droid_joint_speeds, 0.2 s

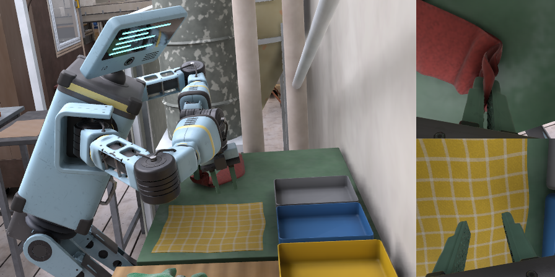R joints 108 62 -74 130 84 -92 -23, 429 -249 118, 15 7 -99, 99 -1 15, 40. L joints 127 23 -109 126 86 -75 53, 358 67 39, 1 2 -100, -75 -66 -3, 6. Torso joints 374. Base. Camera 321 -1675 720, 5 95 -30, 99 -8 -9

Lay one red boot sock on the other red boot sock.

[-0.02, 0.00, -0.02, -0.01, -0.02, 0.02, -0.01, 0.64, 0.23, 0.40, 0.21, -0.05, 0.45, -0.13, -0.13, 0.94, 0.008, 0.000, 0.000, 0.00]
